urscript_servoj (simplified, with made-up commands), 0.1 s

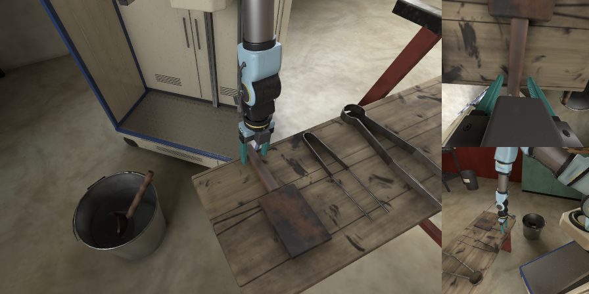R joints 55 57 3 115 -12 8 5, 431 -493 526, 1 0 -100, -73 -69 0, 54. Torso joints 509. Camera 512 -898 1090, -25 56 -79, 94 35 -5
servoj([0.9685, 0.9920, 0.0437, 1.9987, -0.2143, 0.1467, 0.0790])
rq_move(83)
set_torso([0.509])

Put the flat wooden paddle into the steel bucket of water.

servoj([0.9637, 1.0185, 0.0391, 1.9872, -0.2137, 0.1318, 0.0803])
rq_move(210)
